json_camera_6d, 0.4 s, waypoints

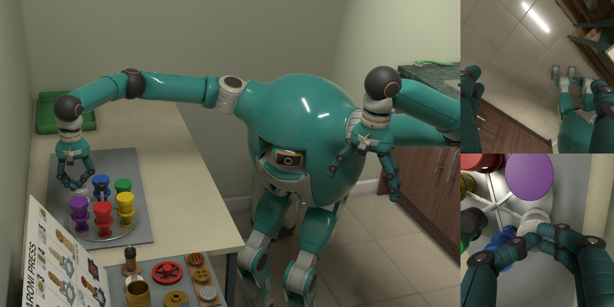R -436 85 1462, -4 87 49, -97 7 -21, 0, tips 0 -7 141, 12 8 144, -12 8 144. L 296 64 1150, -5 87 48, -84 -30 45, 126, tips 0 75 145, 12 -74 147, -12 -74 147. Base. Camera 1692, 5 -87 -49
{"right": {"position": [-0.436, 0.085, 1.462], "rotation": [0.221, 0.491, -0.843, -0.974, 0.073, -0.213], "gripper": 0.000, "thumb": [0.000, -0.007, 0.141], "index": [0.012, 0.008, 0.144], "middle": [-0.012, 0.008, 0.144]}, "left": {"position": [0.296, 0.064, 1.150], "rotation": [-0.538, 0.386, -0.749, -0.841, -0.295, 0.453], "gripper": 0.126, "thumb": [0.000, 0.075, 0.145], "index": [0.012, -0.074, 0.147], "middle": [-0.012, -0.074, 0.147]}, "base": [0.000, 0.000, 0.000]}

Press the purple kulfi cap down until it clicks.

{"right": {"position": [-0.423, 0.106, 1.410], "rotation": [0.221, 0.490, -0.843, -0.974, 0.072, -0.213], "gripper": 0.016, "thumb": [0.000, -0.017, 0.145], "index": [0.012, 0.016, 0.146], "middle": [-0.012, 0.016, 0.146]}, "left": {"position": [0.297, 0.064, 1.150], "rotation": [-0.538, 0.385, -0.750, -0.841, -0.295, 0.453], "gripper": 0.126, "thumb": [0.000, 0.075, 0.145], "index": [0.012, -0.074, 0.147], "middle": [-0.012, -0.074, 0.147]}, "base": [0.000, 0.000, 0.000]}
